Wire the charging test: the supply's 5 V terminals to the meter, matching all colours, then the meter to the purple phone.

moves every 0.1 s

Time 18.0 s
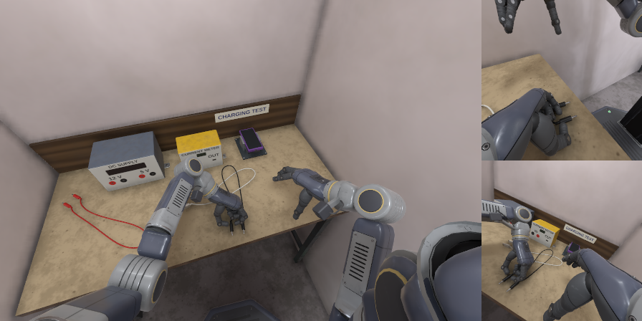C549 R532627329463593509464477590096t515488623i521606624m504606625r487607622l472604602e546632244 L493666324506587450401500488006t517469606i518439607m506456574r490460566l478461559e448621276

L500507495i500504501
Lt500498500i500504501
Li501505500
Lt500497500i500503500
Lt500494497i501507496m500500499r500500499
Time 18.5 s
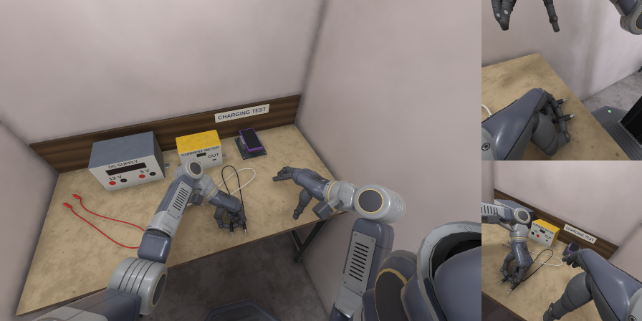C549 R532627330463592509464477590096t515488623i521606624m504606625r487607622l472604602e546632244 L493668324506587451401500488001t518466606i519444608m506456574r490460566l479461559e447622275

Lt502486492i503514491m500500497r500500497l501499498
L499500499t502480488i504519487
L498495504500500500500m500500497r500500497l501499497
L495487512m500500497r500500497
L490477521500498500500i504518488m500500497l500500498
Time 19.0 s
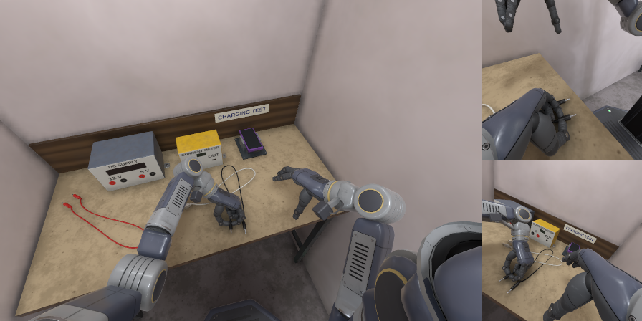C549 R532627330463592509464477590096t515488623i521606624m504606625r487607622l472604602e546632244 L492666326506587451401500488000t518464606i519445608m506456570r490460562l479460556e447621277

L485471527500495501500t502486492i503514491m500500497r500500497l500500498
L481470528499486502500t501491495i502510494m500500497l500500498
L479471525499477503500m500500497r500499497l500499498
L480477519499471504500m500500497r500499497l500499498
L482482514498470504500t501489494m500500497l500499498
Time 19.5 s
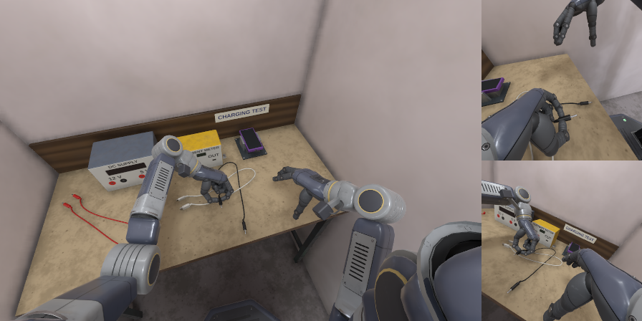C549 R533627329463593509464477590096t515488623i521606624m504606625r487607622l472604602e546632244 L483651340518587453410495457000t517465606i521445608m506456566r490459558l478459553e444618280

L482486512497470503500t502487493i501512492r500499498l500499498
L482487511497470503500t502485492i501514491m500499498
L482488509496470503500t502483490i502516489r500499499
L481489508496470502500t503482488i504517488r499499499
L480491507496470502500t503480487i504519486
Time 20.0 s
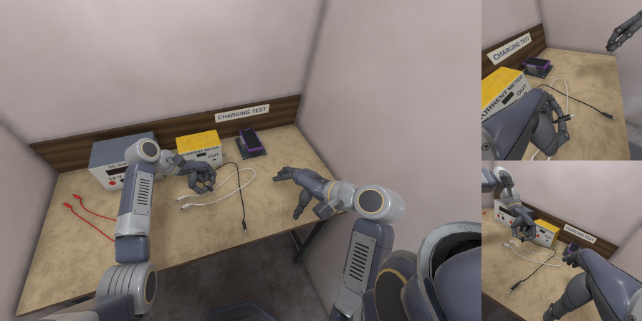C549 R532627329463593509464477590096t515488623i521606624m504606625r487607622l472604602e546632244 L473644347538585464448487415000t517464606i519445608m506455563r490458556l478458551e443623272

L481492506496470502500
L481493505495470501500t503482489i504517488
L481494504495470500500t502484490i503516489
L480495503496470500500t502485491i503515490
L480496502496470500500t502489494i502511493m500500499r500499499l500499499
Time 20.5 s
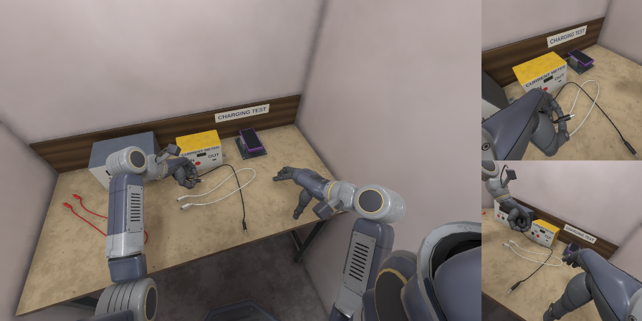C549 R533627329463593509464477590096t515488623i521606624m504606625r487607622l472604602e546632244 L463640351552584483503479402000t517464606i519445608m506455563r489457556l478458551e444627265

L480498501495470499500t502491495i502509494
L480499500495470498500
L480500500496470498500l501500500
L481501499496470498500
L481502498497470497500
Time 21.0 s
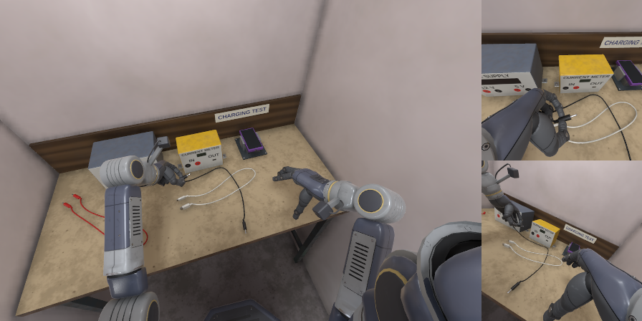C549 R533627330463593509464477590096t515488623i521606624m504606625r487607622l472604602e546632244 L452640352558581508554470422000t518465606i521445608m506455562r490457555l478457550e446629259

L481503497497470497500
L482505496497470496500
L482505496498470496500
L482507496498470496500
L483508495498469495500
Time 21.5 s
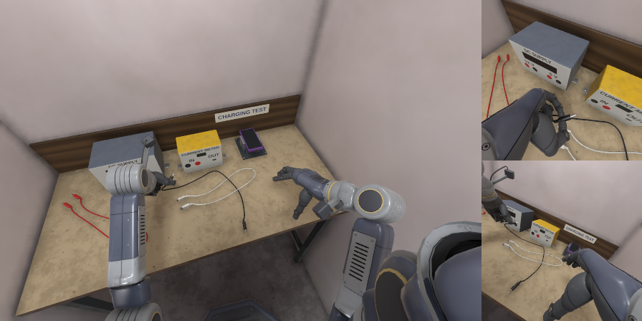C549 R532627330463593509464477590096t515488623i521606624m504606625r487607622l472604602e546632244 L441643352550578536585462465000t518465606i521445608m506455562r490457555l478457550e448631255

L484509494499469495500
L484511494500470496500
L482515492500471496500
L480518490501474496500
L481519489501483497500
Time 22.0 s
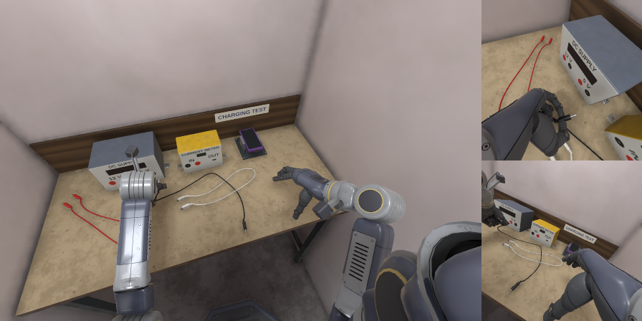C549 R532627330463593509464477590096t515488623i521606624m504606625r487607622l472604602e546632244 L432649350532575557589455510000t518465606i521445608m506455562r490457555l478457550e449632251

L485518490500493499500
L491511493500498500500
hold
hold
hold
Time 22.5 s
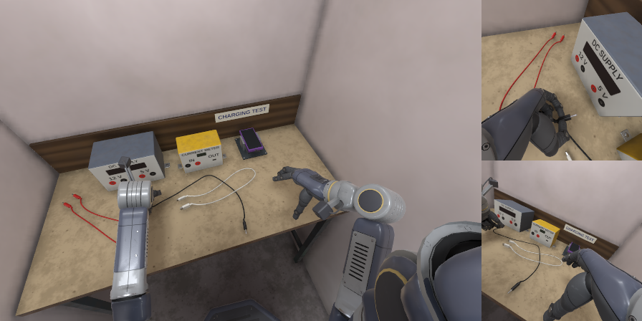C549 R533627330463593509464477590096t515488623i521606624m504606625r487607622l472604602e546632244 L426656347527575561586453520000t518465606i521445608m506455562r490457555l478457550e448632248

Lt503490495m500500501r500500501l500501501
L500499501
L498500506498499499500
L496501511495499498500
L495502516491498497500
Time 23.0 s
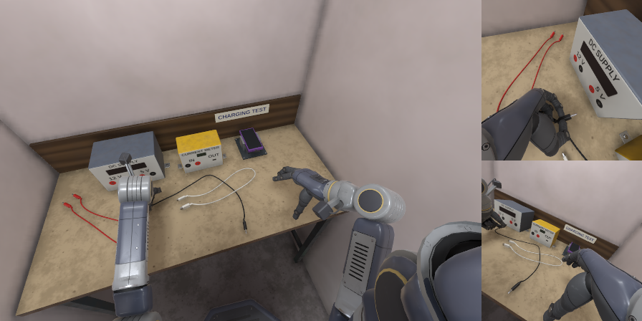C549 R532627330463593509464477590096t515488623i521606624m504606625r487607622l472604602e546632244 L426656350527576559585453522000t518465606i521445608m506455563r490457556l478458551e449631253

L494503518487497496500
L493503520485497495500
L493503521486497495500
L494501519491498496500
L495500516
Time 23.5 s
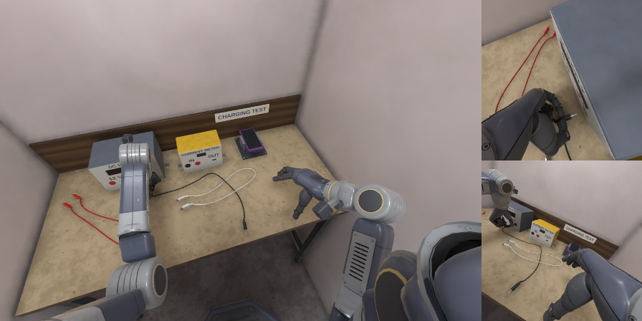C549 R532627329463593509464477590096t515488623i521606624m504606625r487607622l472604602e546632244 L423658359531585542580453537000t518465606i521445608m506455563r490457556l478458551e448621275

L496499512499500500500
L497499508
L498499504i500509495
hold
hold
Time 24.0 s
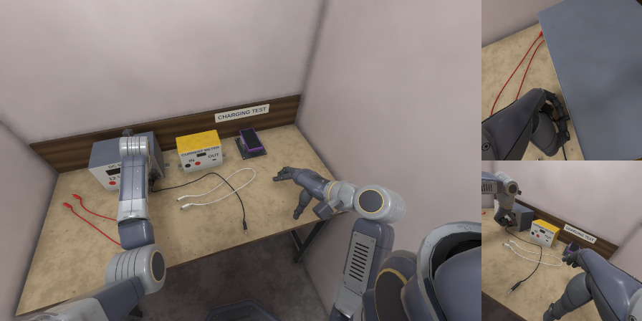C549 R533627329463593509464477590096t515488623i521606624m504606625r487607622l472604602e546632244 L421658364532586540580453538000t518465607i522445608m506455563r490457556l478458551e447619280

L500499500
hold
Lt503488493i499511493
Lt504487492i500512492
Lt503489494i499510494r500500499
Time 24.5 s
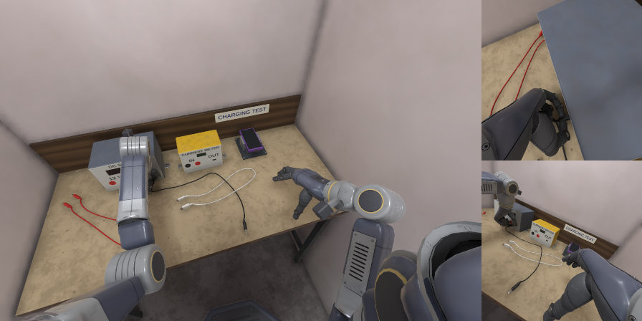C549 R533627329463593509464477590096t515488623i521606624m504606625r487607622l472604602e546632244 L421658364532586540580453538000t519465606i522445608m506455563r490457556l478458551e447618280

hold
L498500501t504483490i503513492
L497499504501500500500t504480487i504516489
L497499506t504478485i504518487
L497499506t505476483i505520485
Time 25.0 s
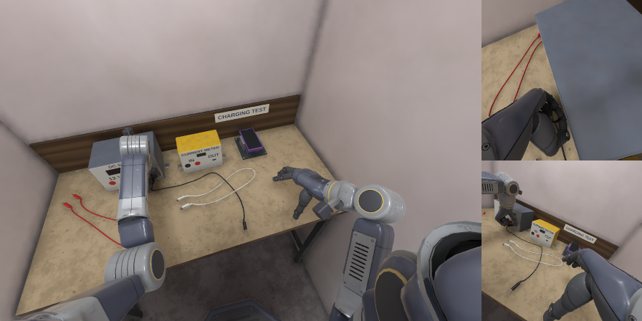C549 R532627330463592509464477590096t515488623i521606624m504606625r487607622l472604602e545632244 L421658366532586541580453537000t518464606i519445608m506455563r490457556l478458551e446618281

L496498507501499500500t505474481i506522482
L496498508
L496498508
L497498507501500500500
L497498507
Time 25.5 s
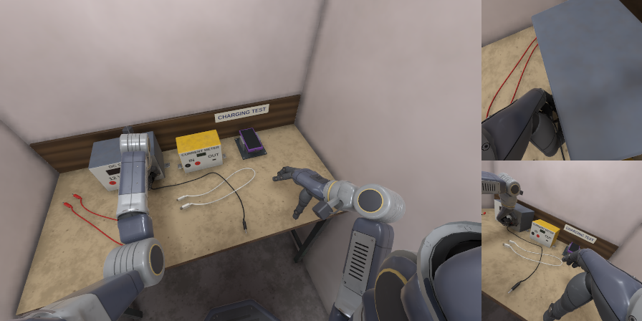C549 R532627330463592509464477590096t515488623i521606624m504606625r487607622l472604602e545633245 L420658368532586541580453537000t517463606i519445608m506455563r490457556l478458551e446617283

hold
Lt505475482i506524480
hold
hold
L498498504
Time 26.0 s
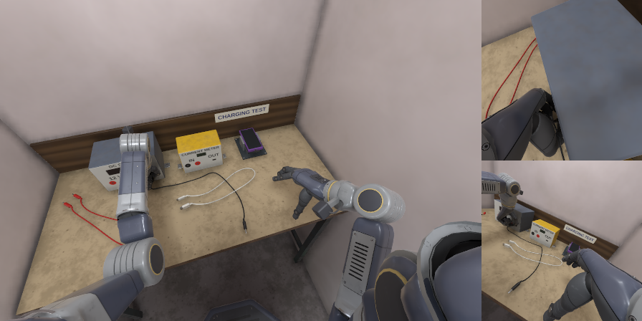C549 R532627330463592509464477590096t515488623i521606624m504606625r487607622l472604602e545633245 L420658369532585541580453537000t515463606i519445608m506455563r490457556l478458551e446616283

L499498502
L500499501
L501499499
L501499499
L501499498
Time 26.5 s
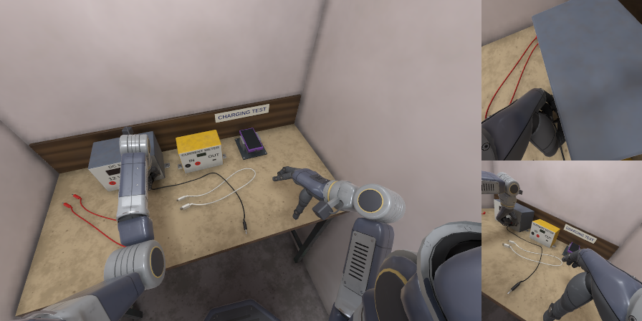C549 R532627330463593509464477590096t515488623i521606624m504606625r487607622l472604602e546632244 L420658367531585542580452537000t516463606i519445608m506455563r490457556l478458551e446617281

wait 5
L501499498
hold
hold
L501499499t502486492i503513492
Lt499500500i500501500
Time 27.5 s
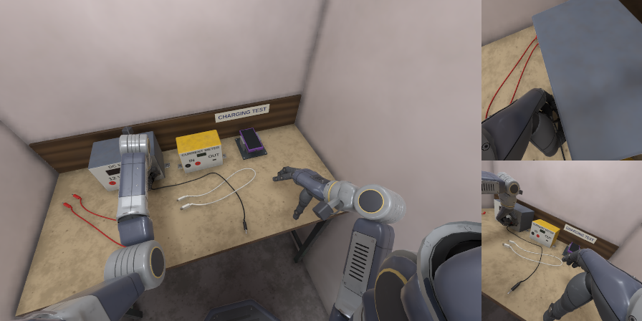C549 R533627329463593509464477590096t515488623i521606624m504606625r487607622l472604602e546632244 L421658367532585542580452537000t517464606i519445608m506455563r490457556l478458551e447617281

L500499499t500502500i500499500
L500498500t500503500i500497500
L500497499t501504499i500497499
L499494497t500507500i499492499m500501503r500501502l500500501
L496489494t501505500i499492499m500501507r500503503l500500503
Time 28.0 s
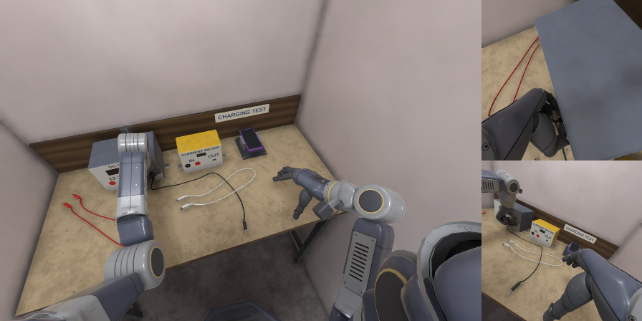C549 R533627329463593509464477590096t515488623i521606624m504606625r487607622l472604602e546632244 L420656367532585542580452537006t517469606i518440608m506455563r490457556l478458551e446617281

L494484490500501500500i499494500m500502507r500502506l501501503
L495482481499505501500i500498500m500501507r500501504l501502506
L496482472499510503500m500500505r500500503l501501503
L497486468500517506500r500500502
L497491468500524508500r500500502l500500502
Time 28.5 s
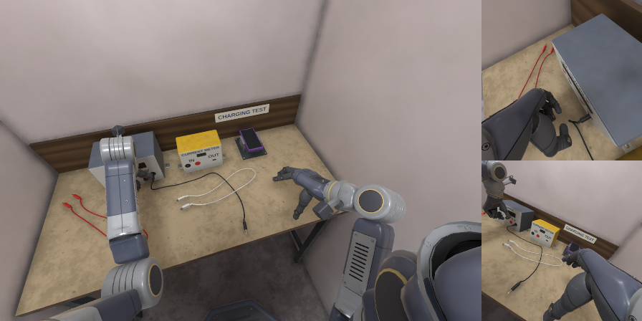C549 R533627329463593508464477590096t515488623i521606624m504606625r487607622l472604602e546632244 L418648356533587536587457524011t518472606i518434608m506457573r490460562l478460557e446622274

L498495467501527509500m500500501r500500502
L498496465502528508500r500500502
L498498464503528508500r500500502
L498500463504527508500r500500502l501500501
L499502463504527508500
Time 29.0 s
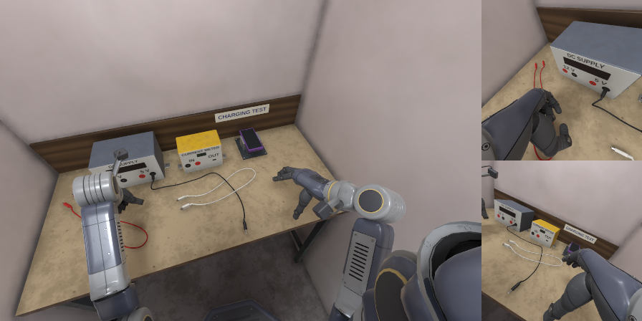C549 R533627330463593509464477590096t515488623i521606624m504606625r487607622l472604602e546632244 L416647334534592521591474469011t518472606i518434608m506457574r490460565l479460559e444631252

L499503463505527507500l501501501
L499505464506527506500
L499506465507527506500
L499507468508528505500
L499509471508528504500
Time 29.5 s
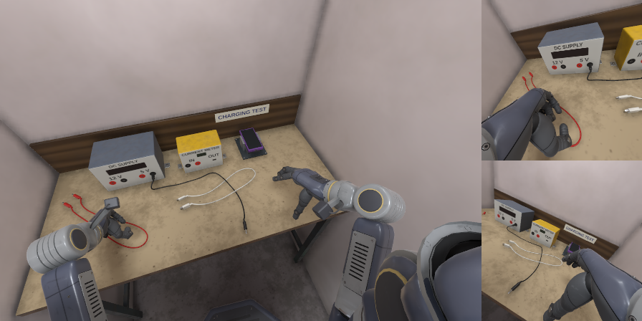C549 R532627330463593509464477590096t515488623i521606624m504606625r487607622l472604602e546632244 L416650316533593516565490425011t518472606i518434608m506457574r490460566l479461560e449633227

L500511475507526503500
L500512478507524503500
L500514483506517502500
L500515488504510500500
L500510493
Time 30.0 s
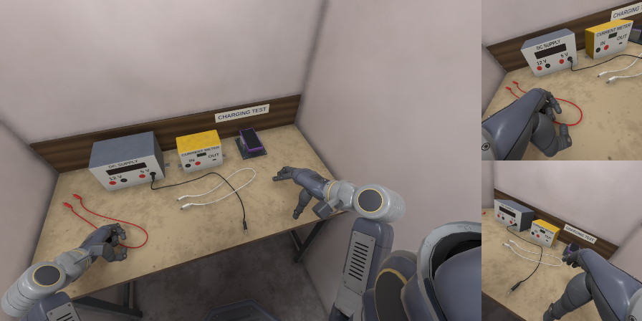C549 R532627330463593509464477590096t515488623i521606624m504606625r487607622l472604602e546632245 L415657306535592515538500408011t518472606i518434608m506457574r490460566l479461560e454631218

L501504497500501500500
L501500499
hold
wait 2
L500499500
L500499501
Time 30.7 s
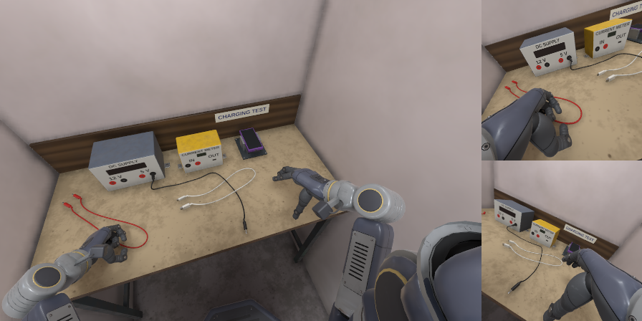C549 R532627330463593509464477590096t515488623i521606624m504606625r487607622l472604602e546632244 L416658306535593514538500408011t518472606i518434608m506457574r490460566l479461560e455631218

hold
hold
hold
L504506500
L508513502
L510518503
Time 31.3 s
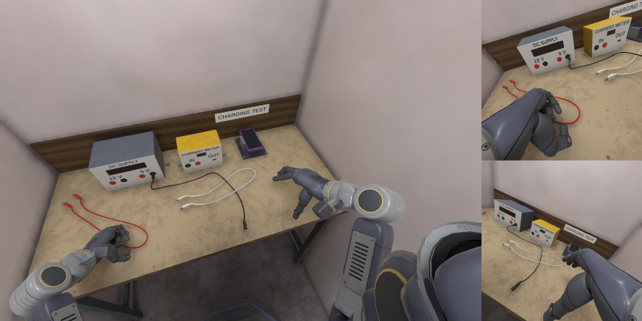C549 R532627330463593509464477590096t515488623i521606624m504606625r487607622l472604602e546632244 L417660307535593514538500408011t518472606i518434608m506457574r490460566l479461560e455631217

L511520503t500496500i500504500
L510517502t500495500i500505500
L507511502i500505500
L503506501i501505500
Li501505500
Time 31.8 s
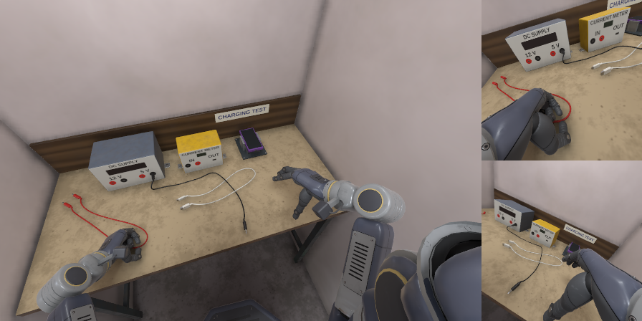C549 R532627330463593509464477590096t515488623i521606624m504606625r487607622l472604602e546632244 L421668309535593514538500408004t518467606i518439608m507457574r490460566l479461560e455630213

L501501499t500499500i501505500
Lt500498500i500505500
Lt500497500i500505500
Lt500497500i500504500
Lt500497500
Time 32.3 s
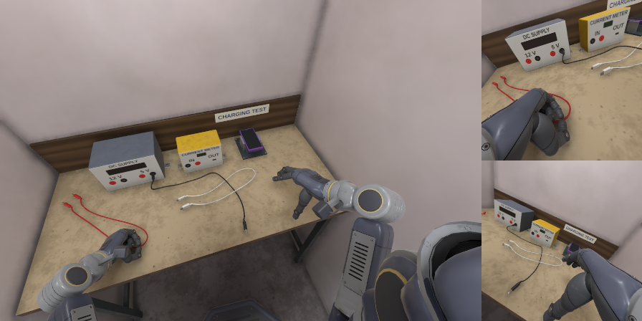C549 R532627330463593509464477590096t515488623i521606624m504606625r487607622l472604602e546632244 L421668309535593515538500408000t518464606i519447608m507457574r490460566l479461560e455630213

Lt499497500i500502500
Lt500497501i501504500
Lt500496500i501504499
Li501505499
Lt500496498i501505497
Lt501488493i502512492m500500497r500500498l500500498
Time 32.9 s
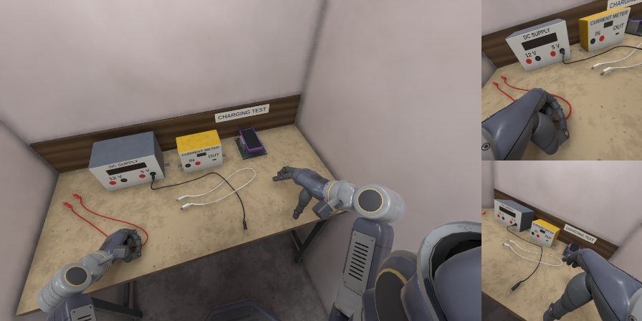C549 R532627330463593509464477590096t515488623i521606624m504606625r487607622l472604602e546632245 L421668309535593515538500408000t518462607i520449609m507457574r490460566l479461560e455630214

L501501498t502481487i504518486r500500497
L501498492t502479486i504519484m500500497l501500497
L500496486m500500497r500500497
L499496489m500500497r500500497l501499497
Lt502483489i504516488m500500497
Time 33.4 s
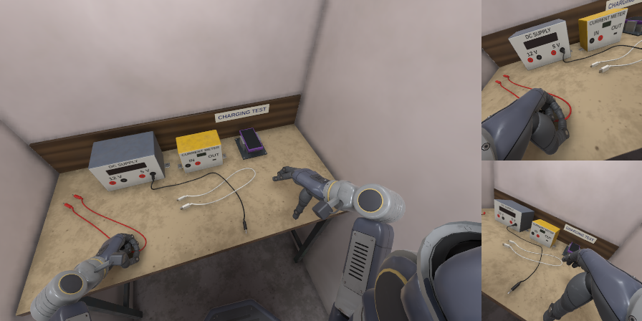C549 R532627330463593509464477590096t515488623i521606624m504606625r487607622l472604602e546633245 L421667305535593514538500408000t518461606i519449608m507457569r490460561l479461555e456629211

Lt501487492i503512491m500500497r500500497l500500498
Lt500490494i502510493m500500497l500500498
L501499497m500500497r500499497l500500498
L502495483500501500500m500500497l500499498
L503491468r500499498l500499498
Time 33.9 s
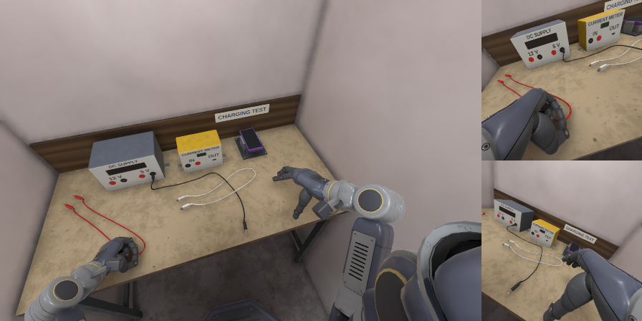C549 R533627330463593508464477590096t515488623i521606624m504606625r487607622l472604602e546632244 L422666300535593514537500407000t519462607i520449608m507456564r490459558l479460552e458628208

L507490462500503500500t500490494m500499498r500499498
L511490462500505500500t501489493i502511492l500499499
L518491466500507500500t501487492i503513491m500499499r499499499
L524493471500508500500t501485490i503514489r499498499
L531497482500509500500t502483489i504516488
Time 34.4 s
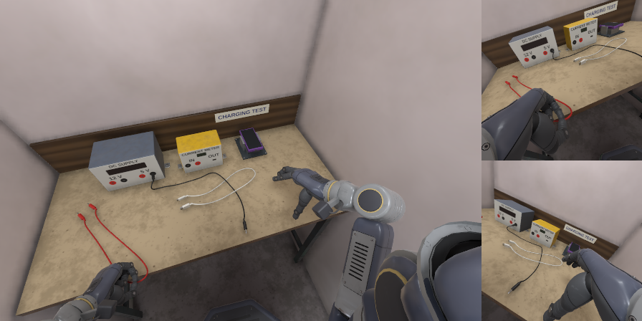C549 R532627330463593509464477590096t515488623i521606624m504606625r487607622l472604602e546632245 L429661283536593511528500404000t518462607i519449608m507455563r490458556l478459551e465617193

L537500494500509499500t501487492i503513491m500499499l500499499
L536503509500508499500t500490494i502510493
L532506521500507500500
L526508528500506500500
L522508532500504500500t500489493i502511492m500500501
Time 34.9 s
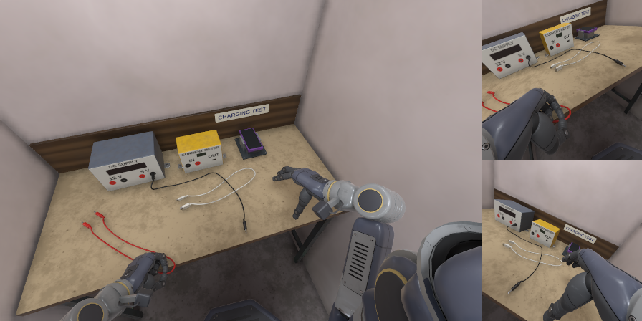C549 R532627330463593509464477590096t515488623i521606624m504606625r487607622l472604602e546632245 L447663289537593505514500401000t519462607i520449608m507454562r490457555l478458550e463616191

L518508534t501487492i503513491l500500501
L515508533t501485490i503514489
L511506527t502483489i504516488
L507504519t502481487i504518486
L503502509t502482488i504517487
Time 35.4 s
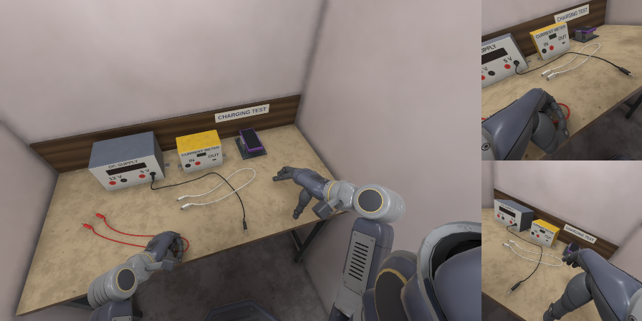C549 R532627330463593509464477590096t515488623i521606624m504606625r487607622l472604602e546632244 L455667305537593504513500401000t518461607i519449608m507454563r490457556l477458551e457625202

Lt501486491i503513490m500500499l501500499
Lt500490494i502510493r500500499
L500499499
Lr501500500
Lt500494496i501504495m500501503r500501502l501501502
Lt499503498i499494498m500501506r500502504l501501503
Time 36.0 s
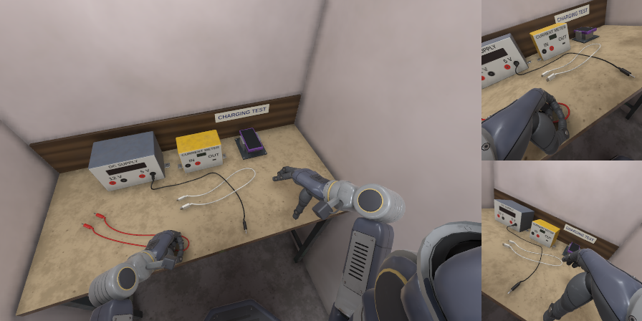C549 R532627330463593509464477590096t515488623i521606624m504606625r487607622l472604602e546632244 L455667306537593505513500401000t518462607i519449608m507455562r490457556l478458550e457625202

L500500499t499509500i498487500m500503509r500502507l501502505
Lt499511501i498487500m499500506l501502508
Lt500508502i499491501m499500503
Lt500503500m500500504r500500502l500501504
Lm500500502r500500502
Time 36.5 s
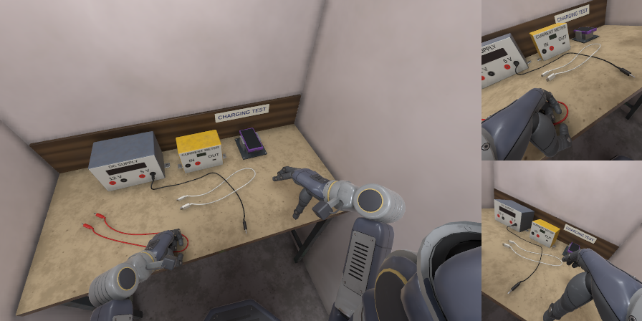C549 R532627330463593509464477590096t515488623i521606624m504606625r487607622l472604602e546632244 L455667306537593505513500401011t518472606i518435608m506457572r490459563l479461559e457625202

Lm500500503
Lr500500502
L500499499
L499497499
L497494499r500501501
L495488499
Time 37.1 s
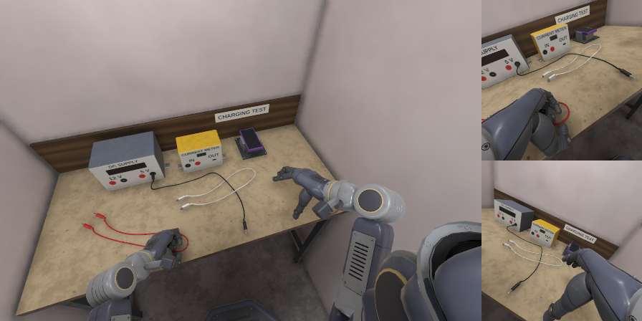C549 R532627330463593509464477590096t515488623i521606624m504606625r487607622l472604602e546632244 L454666306537593505513500401011t518472606i518434608m506457574r490460566l479461560e457625203

L493482498
L491476495501501500500
L489470493502501500500
L484464495504501502500
L480460499506502503500
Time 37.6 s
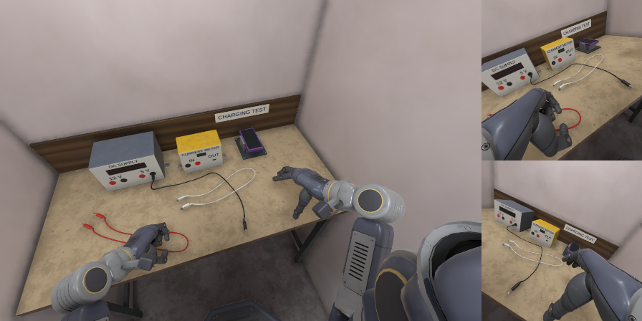C549 R532627330463593509464477590096t515488623i521606624m504606625r487607622l472604602e546632245 L447650304535593509511505401011t518472606i518434608m506457574r490460566l479461560e458626204

L477460502507503503500
L475462504507503502500
L475465506506503502500
L477468506506503503500
L482475505507503503500
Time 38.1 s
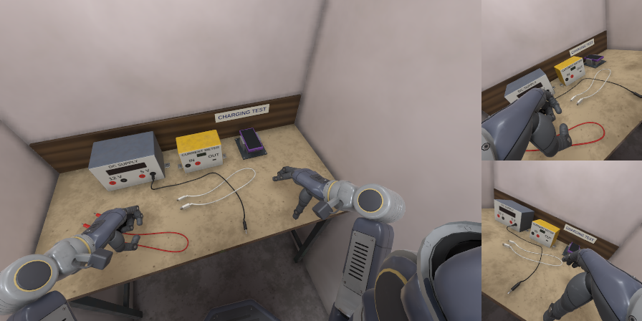C549 R532627330463593509464477590096t515488623i521606624m504606625r487607622l472604602e546632244 L434630307531593519505518402011t518472606i518434608m506457574r490460566l479461560e454631219

L487482504506502502500
L493491501503501501500
hold
hold
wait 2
B500499501
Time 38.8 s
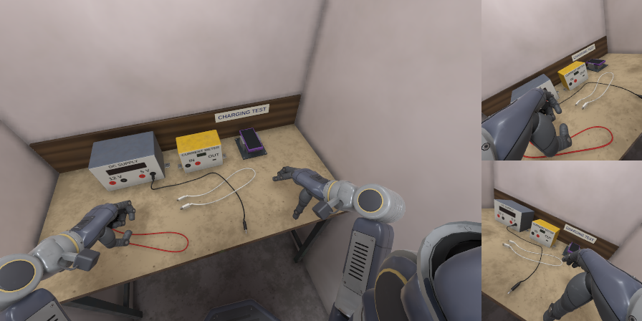C549 R532627330463593509464477590096t515488623i521606624m504606625r487607622l472604602e546632244 L431627308530593522503522403011t518472606i518434608m506457574r490460566l479461560e453632224

L500499499 B503491509
B508478524
B514464539
B518455549
B519451552
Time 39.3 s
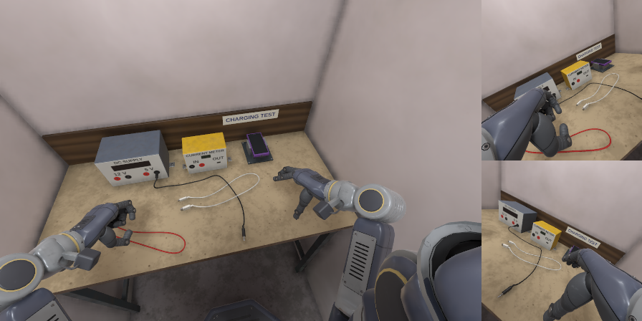C549 R533627330463593509464477590096t515488623i521606624m504606625r487607622l472604602e547633245 L432627309530593522503522403011t518472606i518434608m506457574r490460566l479461560e454632225

B517455549
B514464539
B509478525
hold
hold
